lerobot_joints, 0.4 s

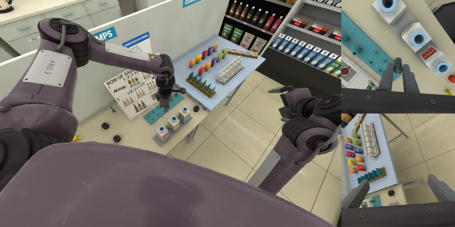R joints 6 -2 9 135 18 -101 23, 494 -289 1192, 64 0 -77, -58 -65 -49, 110. L joints 94 33 -120 94 -62 1 74, 483 168 977, 0 0 -100, -97 -23 0, 17. Torso joints 887. Base. Camera 120 21 1581, 47 16 -87, 31 -95 0
{"right_j1.pos": 6.2, "right_j2.pos": -1.9, "right_j3.pos": 8.9, "right_j4.pos": 134.9, "right_j5.pos": 17.8, "right_j6.pos": -101.4, "right_j7.pos": 23.4, "right_grip.pos": 100, "left_j1.pos": 94.0, "left_j2.pos": 32.8, "left_j3.pos": -119.9, "left_j4.pos": 93.8, "left_j5.pos": -62.0, "left_j6.pos": 1.2, "left_j7.pos": 73.6, "left_grip.pos": 15, "t1.pos": 886.7, "forward.pos": 0.0, "left.pos": 0.0, "turn_left.pos": 0.0}

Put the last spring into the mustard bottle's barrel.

{"right_j1.pos": 6.2, "right_j2.pos": -1.8, "right_j3.pos": 8.8, "right_j4.pos": 134.8, "right_j5.pos": 17.8, "right_j6.pos": -101.5, "right_j7.pos": 23.5, "right_grip.pos": 100, "left_j1.pos": 94.5, "left_j2.pos": 27.1, "left_j3.pos": -118.5, "left_j4.pos": 98.1, "left_j5.pos": -63.4, "left_j6.pos": 0.1, "left_j7.pos": 70.0, "left_grip.pos": 12, "t1.pos": 886.5, "forward.pos": 0.0, "left.pos": 0.0, "turn_left.pos": 0.0}
